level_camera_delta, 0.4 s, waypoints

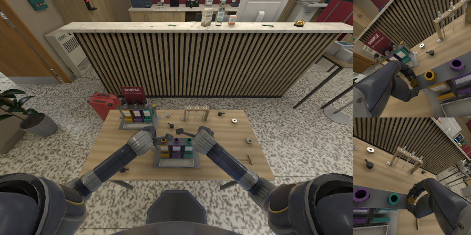R 123 582 298, -1 100 1, 38 0 92, 14, tips 13 31 124, 24 59 125, 4 61 125, -10 43 56, -22 42 51. L -126 582 297, 1 100 1, 15 1 -99, 25, tips 16 -26 124, 24 -67 125, 6 -66 125, -10 -41 63, -21 -39 56. Base. Head 0 52. Camera 725, 0 79 61, 100 0 0

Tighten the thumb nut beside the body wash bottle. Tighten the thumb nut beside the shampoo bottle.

R501499500499499500501t500498500i500502500m500502500r500500500l501499501 L500501501499503501491t499496500i500504500m500504500r500500502l500500503 B500500500
